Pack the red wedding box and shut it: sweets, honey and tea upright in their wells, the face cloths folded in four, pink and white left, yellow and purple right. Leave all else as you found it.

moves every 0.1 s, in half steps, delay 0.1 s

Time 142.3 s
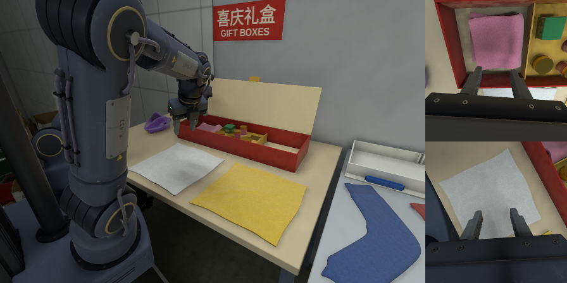C525 R477569417477591536584499555049e468492325 L484576485500600500571500430048e417510443

R513516481490490492500 L464498470500534500500
R512516479490490492500 L462498469500534500500
R515516480490490492500 L463498466500534500500
R515516480490490492500 L464498468500534500500
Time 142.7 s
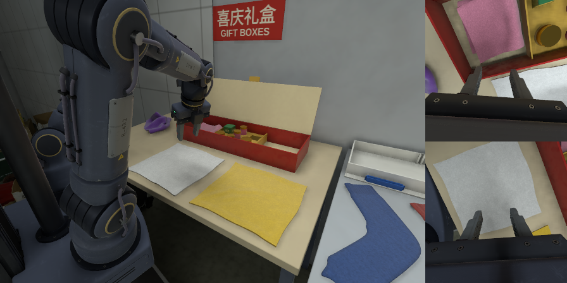C525 R480572414480594528580499560049e469492326 L478576479500600500553500415048e410504442

R515516480490490492500 L464498470500534500500
R513514481490490492500 L464498470500534500500
R512514479490490492500 L464498468498536501500
R511516482490490493500 L464500468500534500500
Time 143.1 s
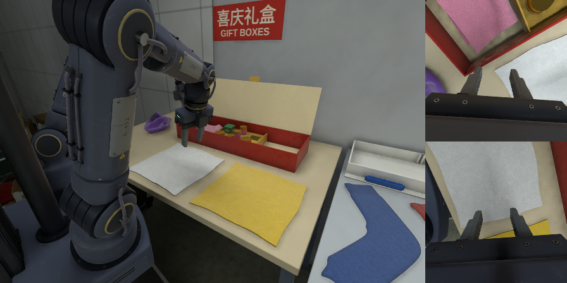C525 R484576409485597518574499567049e470493328 L469576472501600500527500404048e399498440

R510518484490492493500 L464504464500534500500
R506518489492492493500 L467510460500534500500
R501516493492494493500 L467516456501534502500
R498518496495494494500 L466520454501534502500
